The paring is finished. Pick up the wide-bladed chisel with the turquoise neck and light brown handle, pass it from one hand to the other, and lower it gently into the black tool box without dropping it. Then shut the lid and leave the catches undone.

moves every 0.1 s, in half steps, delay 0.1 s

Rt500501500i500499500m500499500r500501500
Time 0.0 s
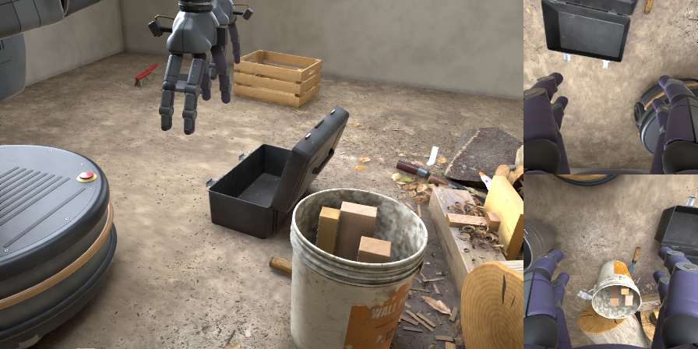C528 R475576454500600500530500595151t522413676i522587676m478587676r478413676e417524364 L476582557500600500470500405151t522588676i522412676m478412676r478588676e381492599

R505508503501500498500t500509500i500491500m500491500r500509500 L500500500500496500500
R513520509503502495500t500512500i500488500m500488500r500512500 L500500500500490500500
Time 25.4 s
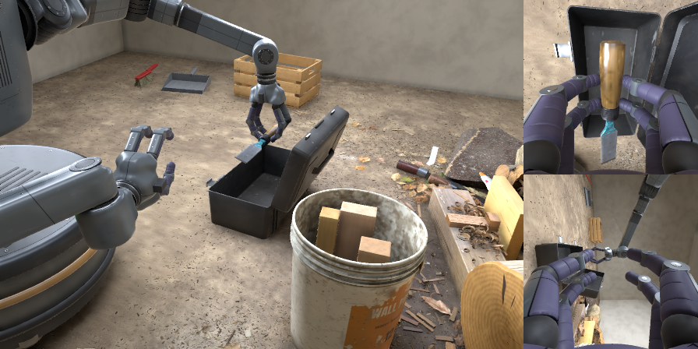C528 R451606466513500599500400500052t522464676i522535676m478535676r478464676e356598337 L515650592510599498590490457028t522524674i522477674m478477673r478522673e408548602

L511576501
L506554499500498498500
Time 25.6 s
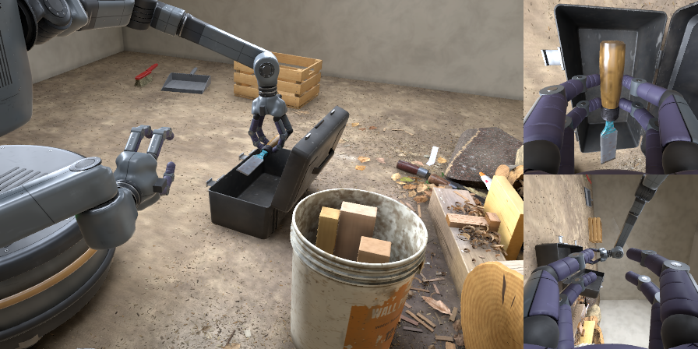C528 R451606466513500599500400500052t522464676i522535676m478535676r478464676e356598337 L517660593511599498589489456028t522524674i522477674m478477673r478522673e411553600

L502530500
hold
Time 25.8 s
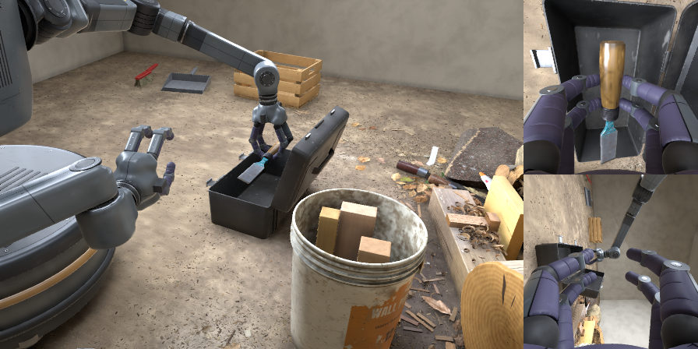C528 R451606466513500599500400500052t522464676i522535676m478535676r478464676e356598337 L518665593512599498590489457028t522524674i522477674m478477673r478522673e412557599

hold
hold
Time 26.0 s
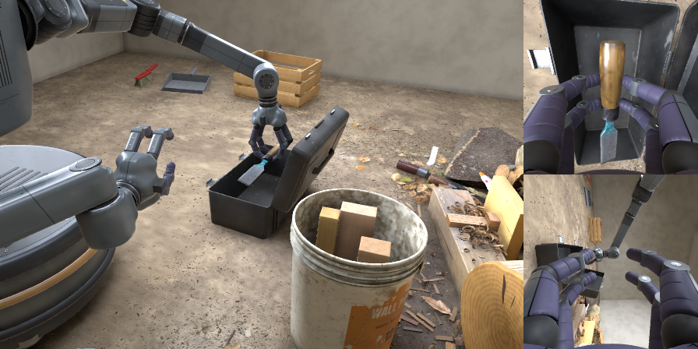C528 R451606466513500599500400500052t522464676i522535676m478535676r478464676e356598337 L518666593512599498590488457028t522524674i522477674m478477673r478522673e413558599

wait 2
L500494498
hold
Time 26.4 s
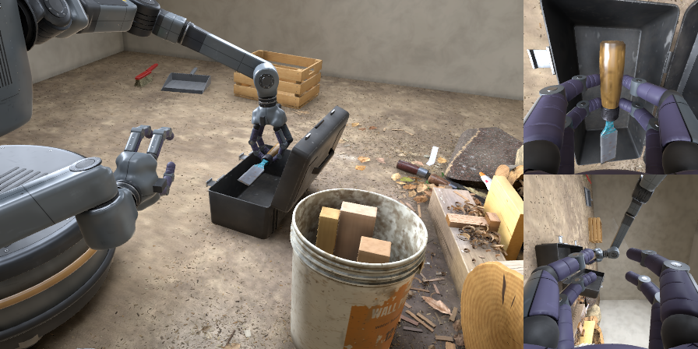C528 R451606466513500599500400500052t522464676i522535676m478535676r478464676e356598337 L518666593512599498590488457028t522524674i522477674m478477673r478522673e413558599

hold
hold
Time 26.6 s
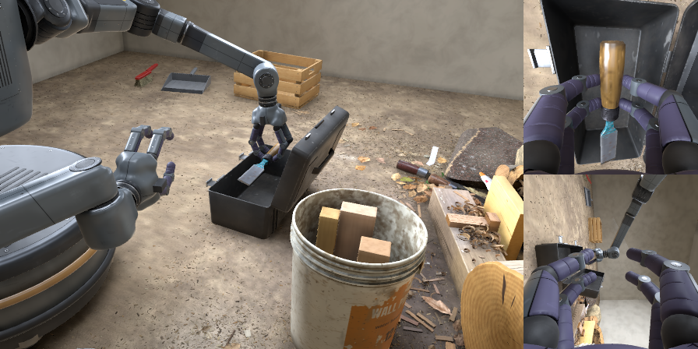C528 R451606466513500599500400500052t522464676i522535676m478535676r478464676e356598337 L518666593512599498590488457028t522524674i522477674m478477673r478522673e413558599

L500510500
L500528500
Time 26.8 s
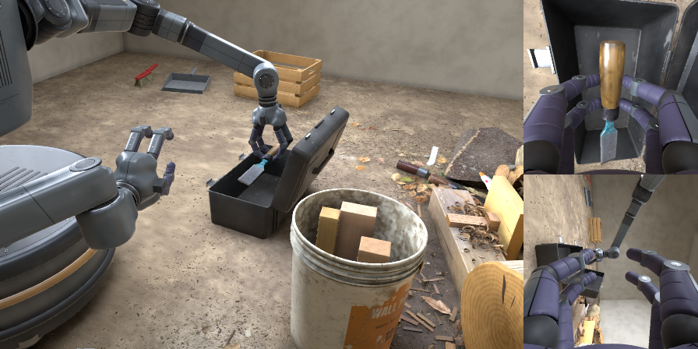C528 R451606466513500599500400500052t522464676i522535676m478535676r478464676e356598337 L518666593512599498590488457028t522524674i522477674m478477673r478522673e413558599

L500554500498500500500
L498572500
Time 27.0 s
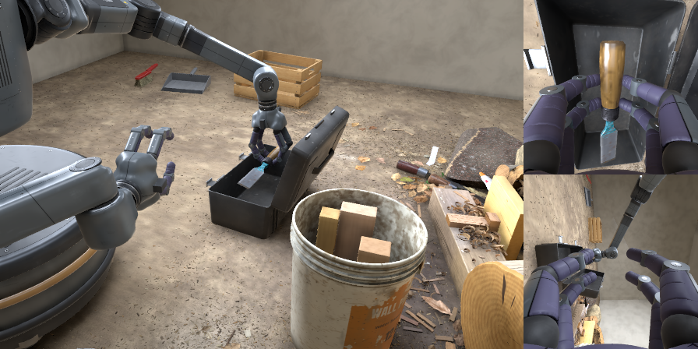C528 R451606466513500599500400500052t522464676i522535676m478535676r478464676e356598337 L518671593512599498590488457028t522524674i522477674m478477673r478522673e413559599

L498582499498500500500
L500578498
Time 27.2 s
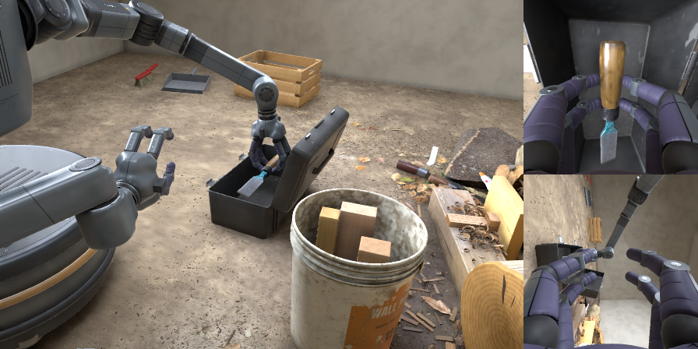C528 R451606466513500599500400500052t522464676i522535676m478535676r478464676e356598337 L517680593511599497590489457028t522524674i522477674m478477673r478522673e415564597

L500566500e518536481
L500552500
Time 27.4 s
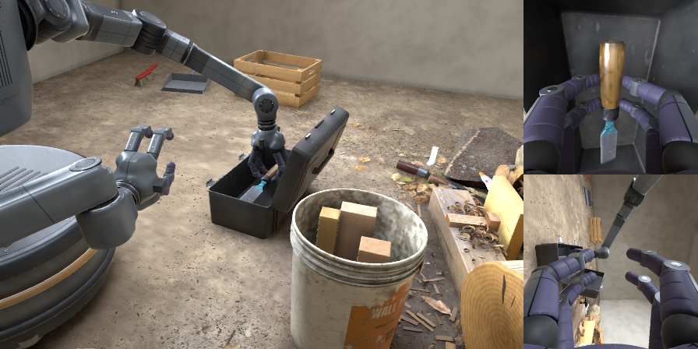C528 R451606466513500599500400500052t522464676i522535676m478535676r478464676e356598337 L517688592511599497590488457028t522524674i522477674m478477673r478522673e417570595

L500536500
L498528499
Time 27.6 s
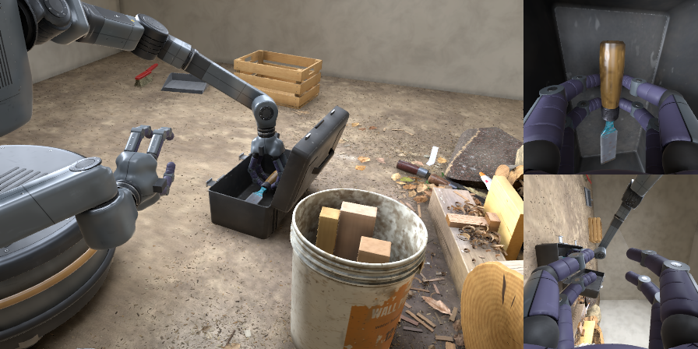C528 R451606466513500599500400500052t522464676i522535676m478535676r478464676e356599337 L517694592512599497590488457028t522524674i522477674m478477673r478522673e418573593

L500520500
L500514500t501478490i499531486m499530487r499470486
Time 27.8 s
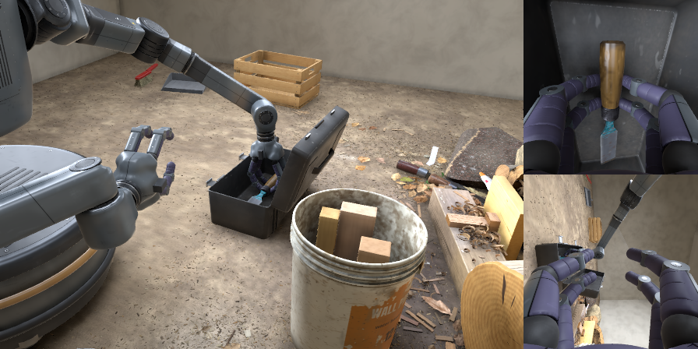C528 R451606466513500599500400500052t522464676i522535676m478535676r478464676e356598337 L517697592512599497590488457028t522524674i522477674m478477673r478522673e419575591

L500506500t500492498i500511497m500511497r500489497
L500500500t500501500i500499500m500499500r500501500
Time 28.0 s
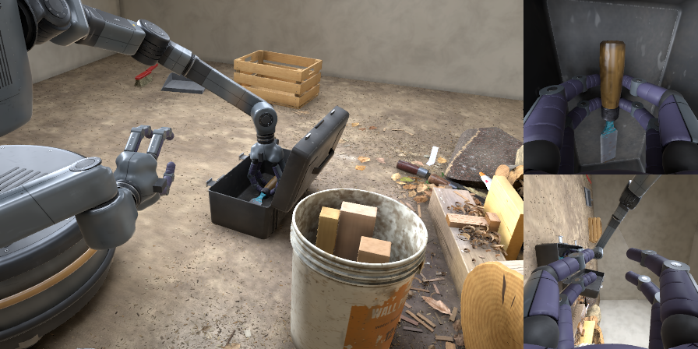C528 R451606466513500599500400500052t522464676i522535676m478535676r478464676e356599337 L517699592512599497590488457029t522524674i522477674m478477674r478523674e419577591

Lt500502500i500498500m500498500r500502500
Lt500503500i500497500m500497500r500502500
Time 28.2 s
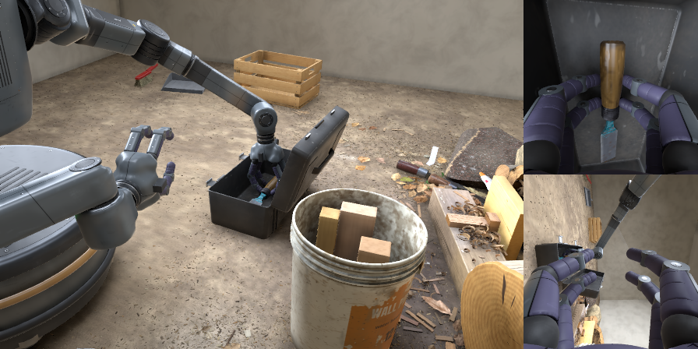C528 R451606466513500599500400500052t522464676i522535676m478535676r478464676e356599337 L517698592512599497590488457032t522526675i522475674m478475674r478525674e420577591

Lt500503500i500497500m500497500r500503500
Lt500507501i500492501m500492501r500508501
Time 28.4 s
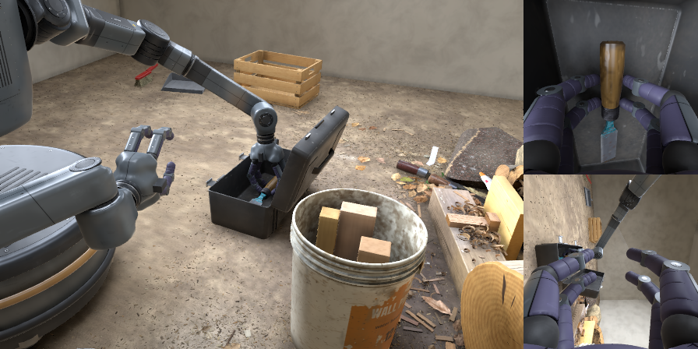C528 R451606466513500599500400500052t522464676i522535676m478535676r478464676e356599337 L517698592512599497590488457035t522528675i522473674m478474674r478526674e420577591

Lm500492501r500508501
Lt500505501i500494501m500494501r500507501
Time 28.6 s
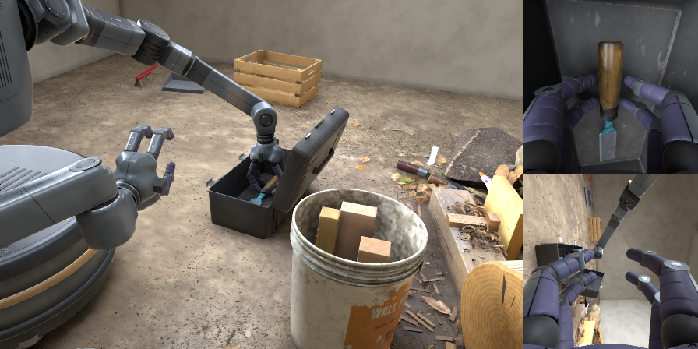C528 R451606466513500599500400500052t522464676i522535676m478535676r478464676e356599337 L517698592512599497590488457044t522532675i522469675m478469675r478530675e420577591

Lm500497501
Lm500498501
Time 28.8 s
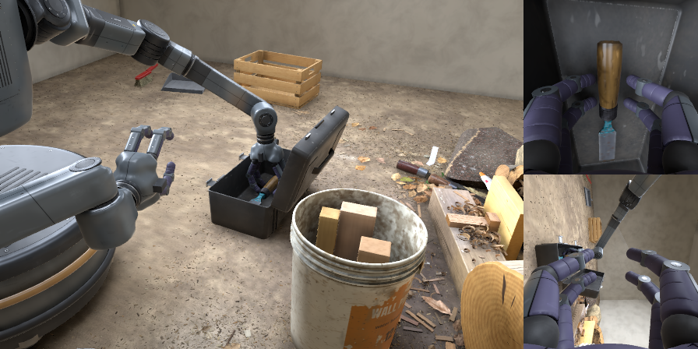C528 R451606466513500599500400500052t522464676i522535676m478535676r478464676e356599337 L517698592512599497590488457049t522534676i522466675m478466675r478534675e420577591

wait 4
L500502500
hold
hold
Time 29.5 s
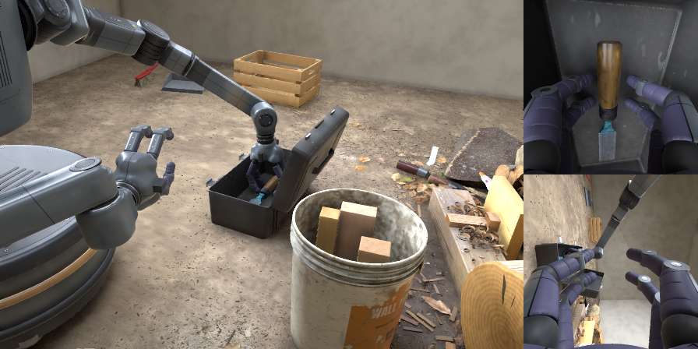C528 R451606466513500599500400500052t522464676i522535676m478535676r478464676e356599337 L517699592512599497590488457051t522535676i522465675m478465676r478535675e420577590

L500486500t500505500i500495500m500495500r500505500
L500468500
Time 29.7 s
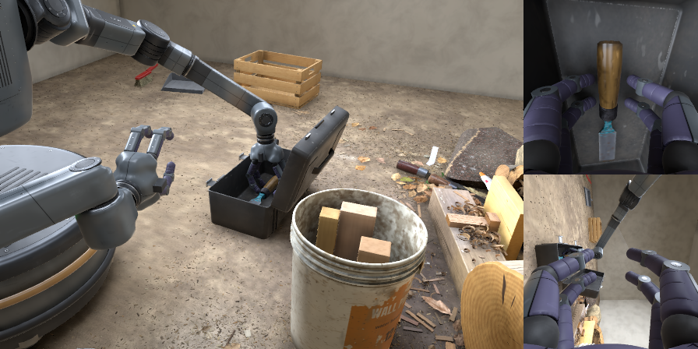C528 R451606466513500599500400500052t522464676i522535676m478535676r478464676e356599337 L517698592511599497590488457051t522535676i522465675m478465676r478535675e420577590

L500444500t500506500i500494500m500494500r500506500
L500430498
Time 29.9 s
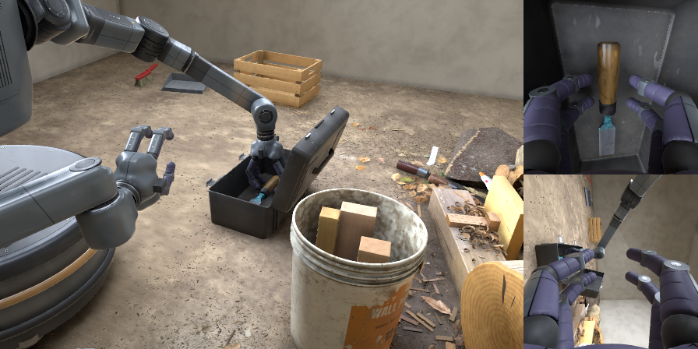C528 R451606466513500599500400500052t522464676i522535676m478535676r478464676e356599337 L517694592512599497590488457059t522539676i522461675m478461676r478539675e419575592

L500412498t500505500i500495500m500495500r500505500
L499402496i500495500m500496500r500504500
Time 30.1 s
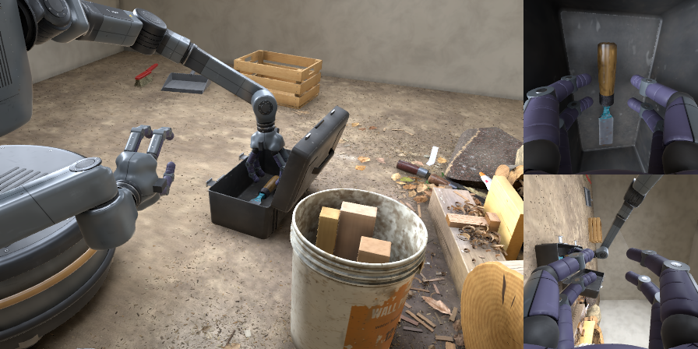C528 R451606466513500599500400500052t522464676i522535676m478535676r478464676e356599337 L517686592512599497590488457064t522542676i522459675m478459676r478541675e417570594

L500398494499500502500t500510500i500489500m500490500r500510500
L500398494499500504500
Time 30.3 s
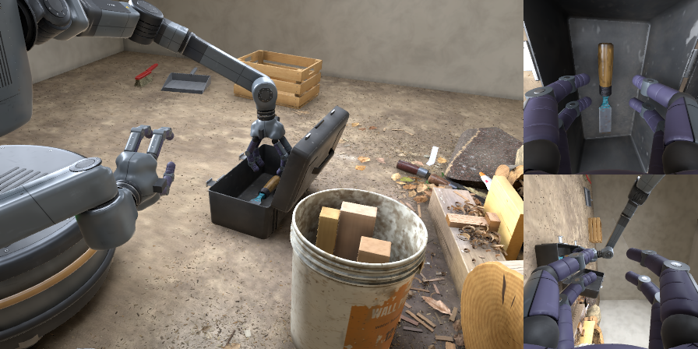C528 R451606466513500599500400500052t522464676i522535676m478535676r478464676e356599337 L517674592512599498590488457070t522545676i522456675m478456676r478544675e415563597

L499398494
L500396494501500504500
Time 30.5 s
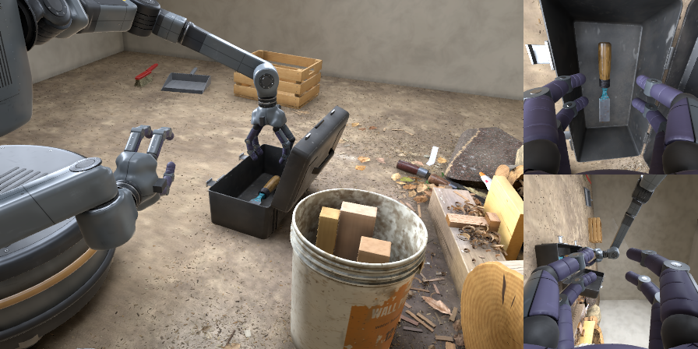C528 R451606466513500599500400500052t522464676i522535676m478535676r478464676e356599337 L517663591511599498590489457083t522551676i522449675m478449676r478550675e413558599

L500398494
L499400494499500504500
